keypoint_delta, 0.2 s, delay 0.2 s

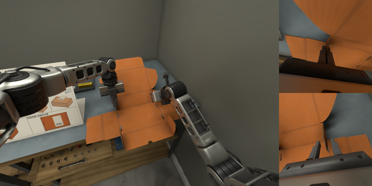R 93 441 437, -19 77 60, 95 0 31, 34. L -126 446 393, 6 98 -21, 95 0 31, 2. Base. Head -9 43. Camera 1359, 0 68 73, 100 0 0

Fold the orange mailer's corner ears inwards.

R516484454481451542489451545 L500501499496500501504500504 B500500500 E500500
